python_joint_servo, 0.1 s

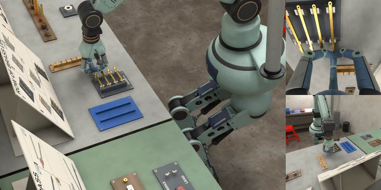R joints -8 31 90 -2 48 27, 518 73 819, 0 -1 -100, 95 -31 0, 0, tips 0 -6 133, 6 3 133, -6 4 133. Torso joints 174. Camera 615 1378 2005, -15 -69 -71, -98 18 4
arm.servo_j([-0.137, 0.544, 1.567, -0.042, 0.844, 0.478])
arm.gripper.move(0.000)
arm.move_thumb(0.000, -0.006, 0.133)
arm.move_index(0.006, 0.003, 0.133)
arm.move_middle(-0.006, 0.004, 0.133)
torso.move(0.174)

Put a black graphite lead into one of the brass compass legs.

arm.servo_j([-0.143, 0.543, 1.569, -0.043, 0.843, 0.484])
arm.move_thumb(0.000, -0.002, 0.130)
arm.move_index(0.001, 0.001, 0.129)
arm.move_middle(0.000, 0.000, 0.129)
